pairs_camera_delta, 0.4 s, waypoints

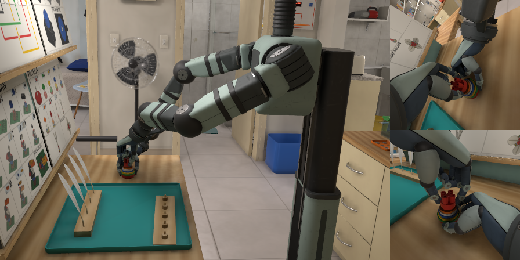R -245 155 1468, 12 87 -48, -98 2 -21, 24, tips 12 14 104, 12 65 105, 6 38 53, -9 37 47. L -242 115 1448, -6 96 27, 86 18 -48, 10, tips 4 -23 105, 20 -55 106, 6 -38 58, -9 -35 52. Base. Camera 1364, 4 -96 -27

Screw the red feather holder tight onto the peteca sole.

R: position x=+0 y=+0 z=+0 rotation rx=+0.1 ry=+0.0 rz=+0.0 grip=-15 thumb thumb_x=+1 thumb_y=+19 thumb_z=-4 index index_x=+3 index_y=-18 index_z=-4 middle middle_x=+0 middle_y=+0 middle_z=+0 ring ring_x=+0 ring_y=+0 ring_z=+0 | L: position x=+0 y=+0 z=+0 grip=-8 thumb thumb_x=-7 thumb_y=-4 thumb_z=+0 index index_x=+7 index_y=+4 index_z=+0 middle middle_x=+0 middle_y=+0 middle_z=+0 ring ring_x=+0 ring_y=+0 ring_z=+0 | base forward=+0 left=+0 turn_left=+0.0
